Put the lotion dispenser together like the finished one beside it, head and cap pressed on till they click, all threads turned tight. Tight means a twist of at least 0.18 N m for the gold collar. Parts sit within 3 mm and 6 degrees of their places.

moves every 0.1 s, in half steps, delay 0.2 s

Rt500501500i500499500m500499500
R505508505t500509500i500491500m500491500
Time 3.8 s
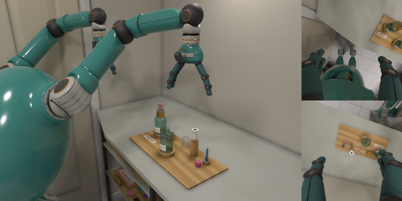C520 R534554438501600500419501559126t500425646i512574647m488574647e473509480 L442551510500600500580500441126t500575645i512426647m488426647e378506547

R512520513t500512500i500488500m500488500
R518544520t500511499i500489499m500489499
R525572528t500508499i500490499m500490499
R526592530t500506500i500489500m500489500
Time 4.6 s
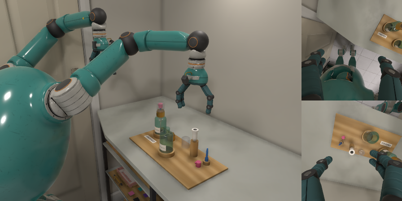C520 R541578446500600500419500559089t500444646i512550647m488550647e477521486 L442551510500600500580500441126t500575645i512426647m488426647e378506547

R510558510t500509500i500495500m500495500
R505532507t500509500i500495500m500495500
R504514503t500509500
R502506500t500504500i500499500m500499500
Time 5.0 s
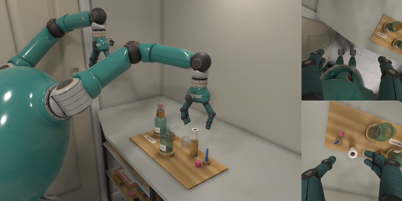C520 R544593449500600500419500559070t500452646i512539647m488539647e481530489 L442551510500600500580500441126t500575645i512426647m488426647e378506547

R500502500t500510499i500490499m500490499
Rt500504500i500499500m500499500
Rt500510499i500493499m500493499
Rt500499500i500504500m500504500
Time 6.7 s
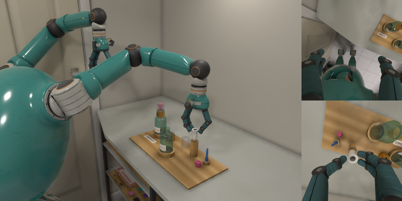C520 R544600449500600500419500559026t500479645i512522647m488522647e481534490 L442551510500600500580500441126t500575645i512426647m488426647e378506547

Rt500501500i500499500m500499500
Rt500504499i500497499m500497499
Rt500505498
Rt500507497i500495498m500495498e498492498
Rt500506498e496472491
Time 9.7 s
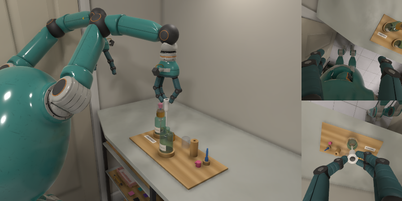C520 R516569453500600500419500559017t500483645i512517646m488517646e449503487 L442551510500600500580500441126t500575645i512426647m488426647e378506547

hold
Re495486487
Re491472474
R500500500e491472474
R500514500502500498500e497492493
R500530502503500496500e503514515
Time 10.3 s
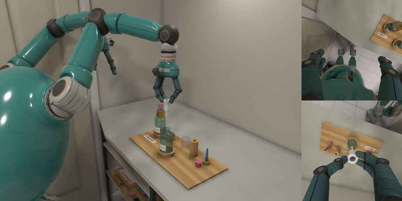C520 R516569453500600500419500559017t500483645i512517646m488517646e448500484 L442551510500600500580500441126t500575645i512426647m488426647e378507547

R499546504503500496500e505514513
R502558502503500496500e511518515
R500560500e517522516
R500554500
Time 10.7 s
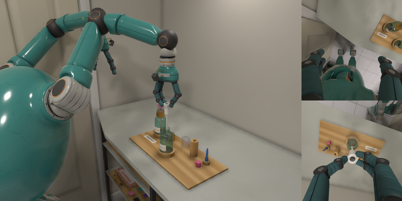C520 R516574453502600502419500559017t500483645i512517646m488517646e449501484 L442551510500600500580500441126t500575645i512426647m488426647e378506547

R500544500
R500534500
R500530500
R500528500e512520513
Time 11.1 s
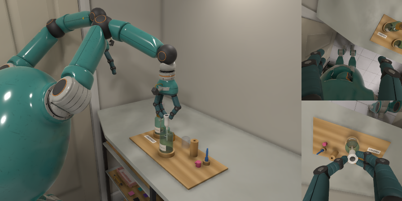C520 R516586454502600503420500559017t500483645i512517646m488517646e452505487 L442551510500600500580500441126t500575645i512426647m488426647e378506547

R500528500e511522515
R500528500
R500528500
R500526500e510522512
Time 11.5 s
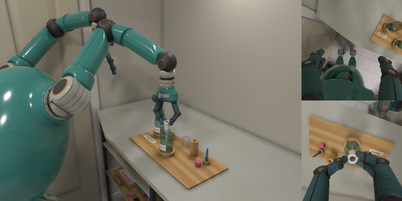C520 R516594454502600503420500559017t500483645i512517646m488517646e455509490 L442551510500600500580500441126t500575645i512426647m488426647e378506547

R500514500
R500504500
hold
R500504500
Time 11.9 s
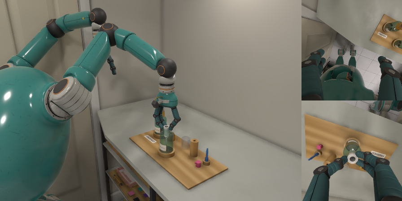C520 R516598454503600503420501559017t500483645i512517646m488517646e457512491 L441551510500600500580500441126t500575645i512426647m488426647e378507547

Ri500497500m500497500
Rt500502500i500499500m500499500
R500502500t500499500i500501500m500501500
Rt500498500i500502500m500502500
Rt500497500i500503500m500503500
R500498500t500497500i500503500m500503500
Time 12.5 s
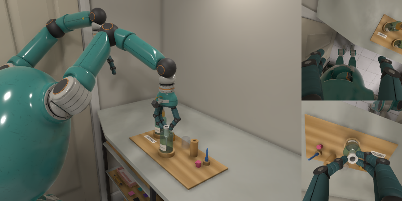C520 R516598454503600503420501559019t500482645i512518646m488518646e457512491 L441551510500600500580500441126t500575645i512426647m488426647e378506547

R500492500t500497500i500503500
R500482500i500501500m500502500e492482490
R502474500t500498500i500501500e492480488
R518476493e511500496
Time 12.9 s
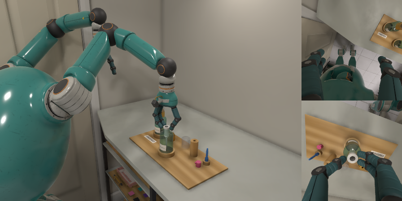C520 R516597454503600503420501559026t500478645i512521646m488521646e457512491 L442551510500600500580500441126t500575645i512426647m488426647e378506547

R540486484i500501501m500501500e536524503
R565502473498500502500t500499500i500501501e568540498
R585516464
R596526461500500502500
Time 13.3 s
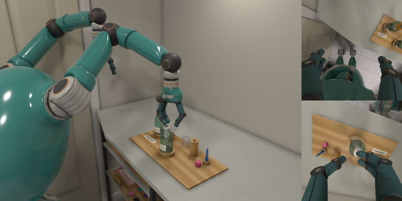C520 R522593451502600502420501559028t500477645i512522646m488522647e459512490 L441551510500600500580500441126t500575645i512426647m488426647e378506547

R594532460500500502500
R592538460498500502500
R585540464
R563538474498500500500
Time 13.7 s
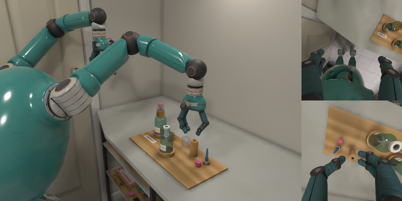C520 R540598443500600501419499559029t500476645i512523647m488523647e479520484 L442551510500600500580500441126t500575645i512426647m488426647e378507547

R536530485
R518518493
R507508497
hold
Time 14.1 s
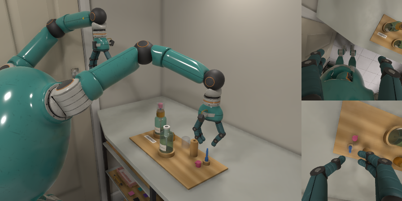C520 R554606437499600500419499559029t500476645i512523647m488523647e492529477 L442551510500600500580500441126t500575645i512426647m488426647e378507547

hold
hold
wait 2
R500510498t500504500i500494500m500495500
R501520496
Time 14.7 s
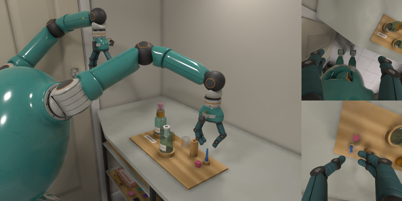C520 R555607437500600500420500559029t500476645i512523647m488523647e493530476 L442551510500600500580500441126t500575645i512426647m488426647e378507547

R499528496t500504500i500494500m500495500
R498530498t500504500i500494500m500495500
R500526500t500504500i500494500m500495500
R500520500t500504500i500494500m500495500
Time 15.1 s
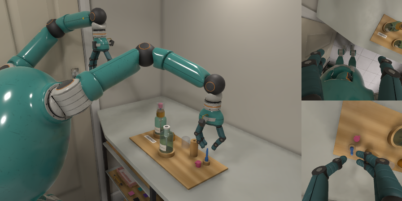C520 R555611436500600500419500559021t500480645i512517647m488518647e494531476 L442551510500600500580500441126t500575645i512426647m488426647e378507547

R500512500t500504501i500494500m500495500
Rt500504501i500494500m500495500
Rt500505500i500494500m500495500
Rt500506500m500495500
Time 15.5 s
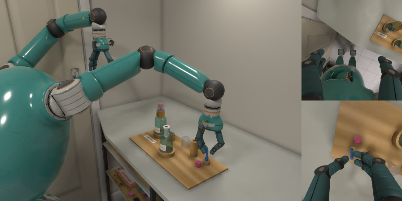C520 R555615436500600500420500559010t500485645i512511647m488513647e495534476 L442551510500600500580500441126t500575645i512426647m488426647e378507547

Rt500501500i500499500m500495500
Rt500503498i500496498m500499499
R500496500t500505497i500493497m500498498
R500480500t500506497e497484495
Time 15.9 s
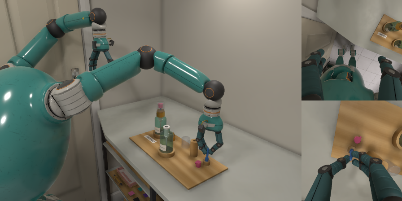C520 R555615436500600500420500559002t500488646i512507648m488507647e495534476 L442551510500600500580500441126t500575645i512426647m488426647e378507547

R500462500m500498499
R495452503i500493497
R486450507
R466444517
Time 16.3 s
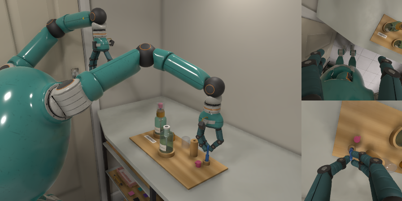C520 R555612436500600500420500559000t500489645i512507647m488505645e494531476 L442551510500600500580500441126t500575645i512426647m488426647e378507547

R446440526
R430440533
R423444537
R421448539e417460536
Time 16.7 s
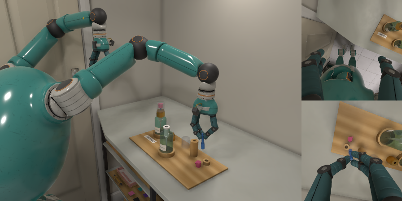C520 R548599440500600500419500559000t500490645i512507647m488504645e486523480 L442551510500600500580500441126t500575645i512426647m488426647e378507547

R421450539e414464531
R421456539e413470527
R425466536e414460509
R443482527e432454492
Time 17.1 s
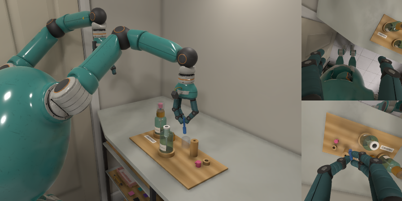C520 R530587448501600500419500559000t500490645i512507647m488504645e468514488 L442551510500600500580500441126t500575645i512426647m488426647e378506547

R464498515e460464486
R482502507e480476488
R495502505e492484488
hold
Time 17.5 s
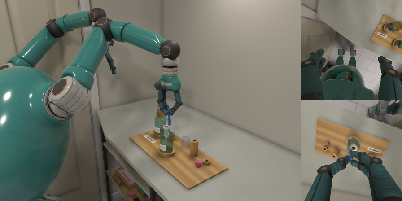C520 R518583454500600500419500559000t500490645i512507647m488504645e453506488 L441551510500600500580500441126t500575645i512426647m488426647e378506547

R500500500
hold
hold
hold
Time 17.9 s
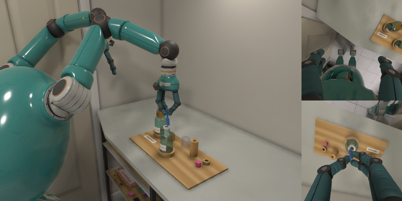C520 R517583455500600500419500559000t500490645i512507647m488504645e452504487 L442551510500600500580500441126t500575645i512426647m488426647e378506547

R500502500499500506500
R500504502498500510500e518518510
R500508502498500512500e521524515
R502510502498500510500e522526513
R500518502501500506500e517530516
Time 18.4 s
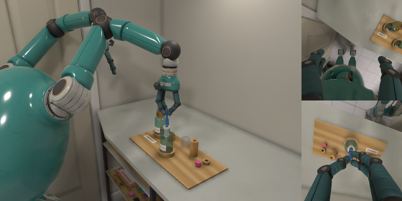C520 R517583455496600499419497559000t500490645i512507647m488504645e453506488 L442551510500600500580500441126t500575645i512426647m488426647e378506547

R500526500t500504499i500492496
R500528500
R500528500e506500499
R500528500e507498497
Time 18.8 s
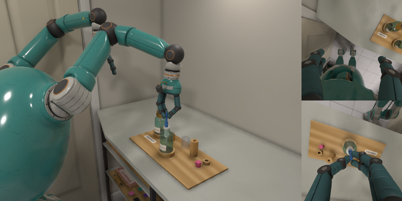C520 R517587455491600499420493559000t500490645i512507647m488504645e457511491 L442551510500600500580500441126t500575645i512426647m488426647e378507547

R500524500e506502499
R500516498
R500504500
hold
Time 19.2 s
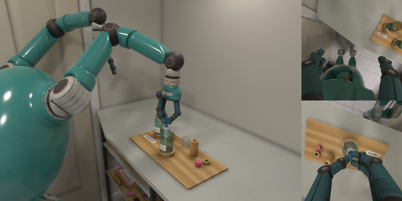C520 R517593455491600499420493559000t500489645i512506647m488504645e459512491 L442551510500600500580500441126t500575645i512426647m488426647e378506547

hold
R500498500t500503499i500494498
Rt500501500i500498499
R500494500t500499500i500501500m500501500
